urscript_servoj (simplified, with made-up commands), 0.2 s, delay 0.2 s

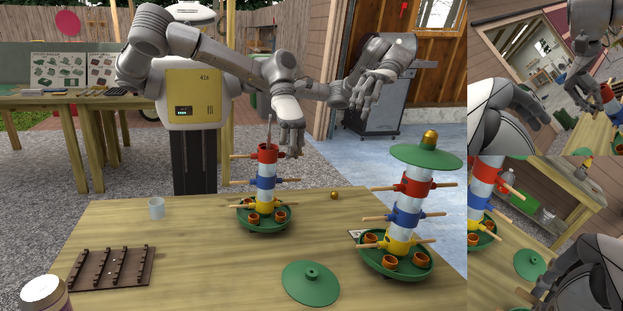R joints 119 13 -94 92 79 -76 112, 598 223 219, 1 1 -100, 100 -10 1, 3, tips 17 41 134, 26 60 136, 6 60 135, -11 47 60. L joints 15 78 22 106 123 -68 -29, 552 436 311, 29 -40 -87, -51 70 -50, 66, tips 12 -10 134, 25 -92 136, 7 -92 135, -11 -44 72. Torso joints 573. Base. Camera 1238 -67 513, -89 19 -41, 20 98 1
right: servoj([2.0706, 0.2278, -1.6431, 1.6001, 1.3789, -1.3224, 1.9589])
right: rq_move(248)
right: set_thumb([0.017, 0.041, 0.134])
right: set_index([0.026, 0.060, 0.136])
right: set_middle([0.006, 0.060, 0.135])
right: set_ring([-0.011, 0.047, 0.060])
left: servoj([0.2545, 1.3666, 0.3786, 1.8566, 2.1391, -1.1932, -0.5091])
left: rq_move(93)
left: set_thumb([0.012, -0.010, 0.134])
left: set_index([0.025, -0.092, 0.136])
left: set_middle([0.007, -0.092, 0.135])
left: set_ring([-0.011, -0.044, 0.072])
set_torso([0.573])
set_base([0.000, 0.000, 0.0000])

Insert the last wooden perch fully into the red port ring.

right: servoj([2.0690, 0.2342, -1.6449, 1.6048, 1.3813, -1.3268, 1.9621])
right: rq_move(255)
right: set_thumb([0.020, 0.070, 0.121])
right: set_index([0.022, 0.042, 0.128])
right: set_middle([0.005, 0.046, 0.128])
left: servoj([0.2567, 1.3675, 0.3762, 1.8570, 2.1384, -1.1925, -0.5079])
left: rq_move(92)
left: set_ring([-0.011, -0.044, 0.071])
set_base([0.000, 0.000, -0.0003])
